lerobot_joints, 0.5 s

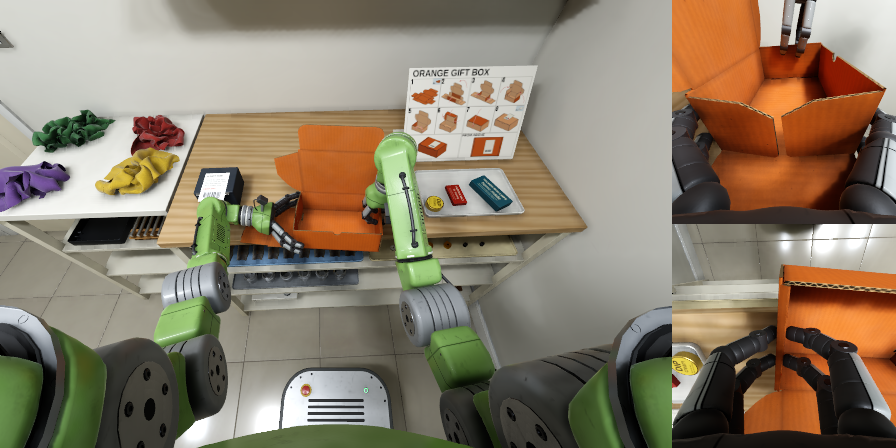R joints -10 -2 60 62 59 -148 -23, 542 -118 960, 11 0 -99, -5 100 0, 6, tips 19 -13 146, 18 9 143, -18 3 144, -18 -17 145. L joints 17 15 38 21 119 -127 26, 551 95 918, 2 -98 -21, -100 -2 1, 126, tips 18 92 135, 18 -91 135, -18 -91 135, -18 91 135. Torso joints 736. Base. Head 0 56. Camera 105 1 1571, 56 0 -83, 0 -100 0
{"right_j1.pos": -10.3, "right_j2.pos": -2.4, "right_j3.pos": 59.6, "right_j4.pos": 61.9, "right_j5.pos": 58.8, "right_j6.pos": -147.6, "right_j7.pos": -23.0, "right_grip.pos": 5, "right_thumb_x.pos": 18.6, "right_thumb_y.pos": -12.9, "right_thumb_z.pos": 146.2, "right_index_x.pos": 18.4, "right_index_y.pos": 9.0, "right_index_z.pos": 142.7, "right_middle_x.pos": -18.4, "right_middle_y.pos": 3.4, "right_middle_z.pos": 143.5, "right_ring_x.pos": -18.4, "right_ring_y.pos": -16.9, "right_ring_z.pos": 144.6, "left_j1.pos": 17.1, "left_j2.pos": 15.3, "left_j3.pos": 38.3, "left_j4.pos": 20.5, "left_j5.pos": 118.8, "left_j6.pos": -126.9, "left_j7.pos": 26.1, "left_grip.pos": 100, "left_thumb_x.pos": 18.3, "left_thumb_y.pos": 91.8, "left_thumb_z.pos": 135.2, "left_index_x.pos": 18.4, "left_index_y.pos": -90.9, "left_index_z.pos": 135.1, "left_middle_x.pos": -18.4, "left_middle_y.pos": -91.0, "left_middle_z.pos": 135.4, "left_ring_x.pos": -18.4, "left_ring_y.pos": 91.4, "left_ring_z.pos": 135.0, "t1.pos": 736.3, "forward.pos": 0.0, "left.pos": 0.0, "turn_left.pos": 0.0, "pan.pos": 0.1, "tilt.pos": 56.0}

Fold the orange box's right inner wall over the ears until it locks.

{"right_j1.pos": -11.0, "right_j2.pos": -11.2, "right_j3.pos": 52.9, "right_j4.pos": 82.5, "right_j5.pos": 46.6, "right_j6.pos": -133.5, "right_j7.pos": -33.4, "right_grip.pos": 0, "right_thumb_x.pos": 18.6, "right_thumb_y.pos": -0.9, "right_thumb_z.pos": 140.2, "right_index_x.pos": 18.4, "right_index_y.pos": 7.5, "right_index_z.pos": 142.1, "right_middle_x.pos": -18.4, "right_middle_y.pos": -10.6, "right_middle_z.pos": 136.5, "right_ring_x.pos": -18.4, "right_ring_y.pos": -10.9, "right_ring_z.pos": 143.6, "left_j1.pos": 17.1, "left_j2.pos": 15.2, "left_j3.pos": 38.5, "left_j4.pos": 20.6, "left_j5.pos": 118.8, "left_j6.pos": -127.0, "left_j7.pos": 26.0, "left_grip.pos": 100, "left_thumb_x.pos": 18.3, "left_thumb_y.pos": 79.4, "left_thumb_z.pos": 141.7, "left_index_x.pos": 18.4, "left_index_y.pos": -74.9, "left_index_z.pos": 143.4, "left_middle_x.pos": -18.4, "left_middle_y.pos": -74.0, "left_middle_z.pos": 143.7, "left_ring_x.pos": -18.4, "left_ring_y.pos": 75.0, "left_ring_z.pos": 143.5, "t1.pos": 736.3, "forward.pos": 0.0, "left.pos": 0.0, "turn_left.pos": 0.0, "pan.pos": 0.1, "tilt.pos": 56.0}
